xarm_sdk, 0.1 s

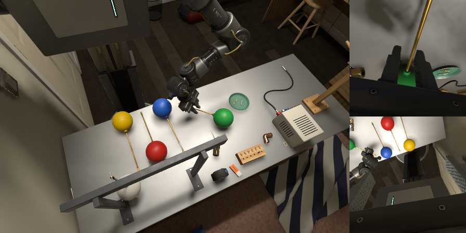R 383 -51 773, 0 0 -100, 0 -100 0, 110. L 265 346 55, 19 46 -87, -72 67 20, 22. Camera 677 86 915, -42 15 -90, 29 96 2
right.set_servo_cartesian([383.5, -51.3, 773.1, 180.0, 0.0, 0.0])
right.set_gripper_position(850)
left.set_servo_cartesian([264.9, 346.4, 55.0, 167.1, 27.4, -139.1])
left.set_gripper_position(168)

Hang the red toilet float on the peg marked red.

right.set_servo_cartesian([383.5, -51.7, 773.1, 180.0, 0.0, 0.0])
left.set_servo_cartesian([272.8, 297.6, 69.1, 168.3, 24.8, -144.6])
left.set_gripper_position(369)
